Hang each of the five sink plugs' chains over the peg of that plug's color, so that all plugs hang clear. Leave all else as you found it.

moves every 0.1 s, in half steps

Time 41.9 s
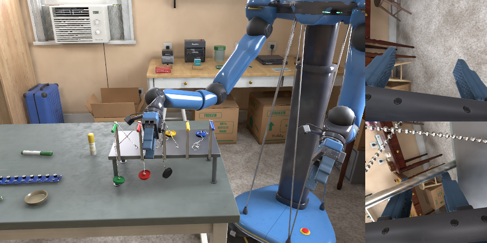C524 R470621454497552414502586552048e532604555 L592629424453564440511572569094e659630517

R501480524
R502466542
R503452554
R504444567
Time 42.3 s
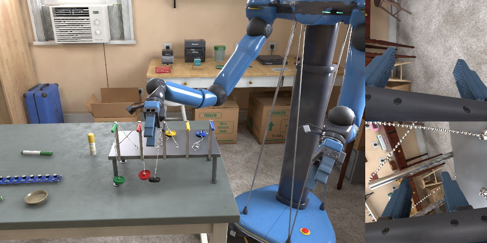C524 R470612464497552414502586552048e533607559 L592629424453564440511572569094e659630517

R506446568502500504500
R508462553508500513500
R511480538514500519503
R512490529518500524500
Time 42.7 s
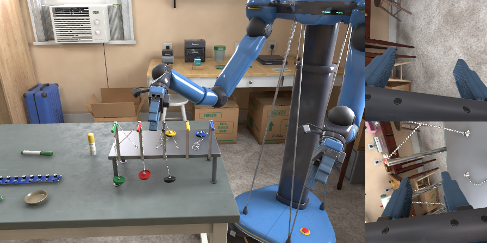C524 R472606475492556418495582556048e535610563 L592629424453564440511572569094e659630517

R514492526519500526504
R514494526520500527500
R513496528520500527506
R513496528520500527500
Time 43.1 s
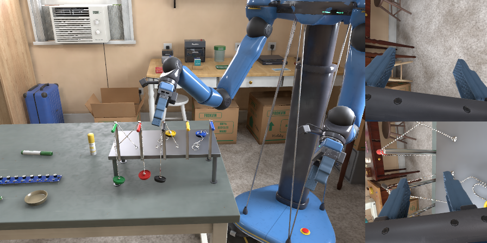C524 R475604481477565428478569569054e539613563 L592629424453564440511572569094e659630517

R514496526519500529500
R513500525519502529500
R511502524519502526503
R511504524519500526500
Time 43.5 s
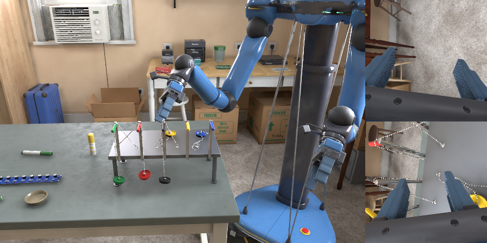C524 R478605487462569438465552578057e545616563 L592629424453564440511572569094e659630517

R513506525520500527500
R512510529520502527500
R514512530520502527500
R514516530520500527500
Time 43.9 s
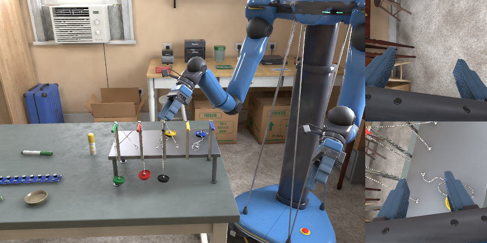C524 R481607493447568449457531585057e552620565 L592629424453564440511572569094e659630517

R514520530520500527500
R512522529518502528500
R510522528519502526500
R510520525516500523500
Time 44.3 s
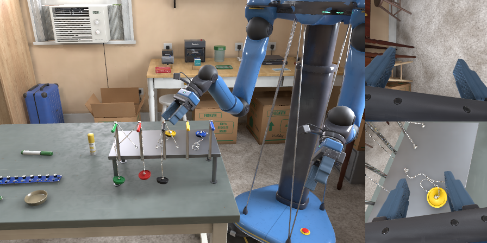C524 R483612499434562458453509588057e561625571 L592629424453564440511572569094e659630517

R507516519511500519500
R504512512508502513500
R503506507507502507500
R502504504502500504500
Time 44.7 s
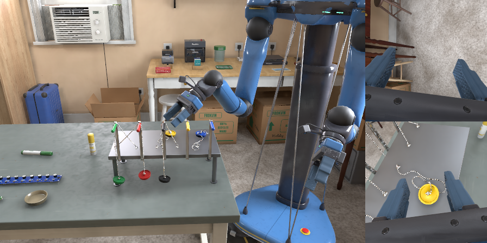C524 R484614502428559462454500589057e565627575 L592629424453564440511572569094e659630517

hold
hold
hold
hold
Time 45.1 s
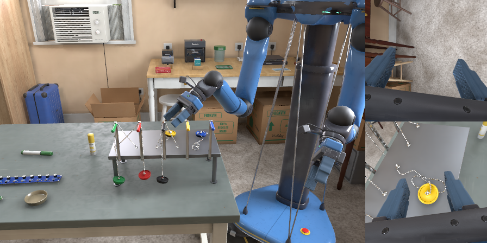C524 R484614502428558462453500588057e566627575 L592629424453564440511572569094e659630517

hold
hold
hold
R500498500
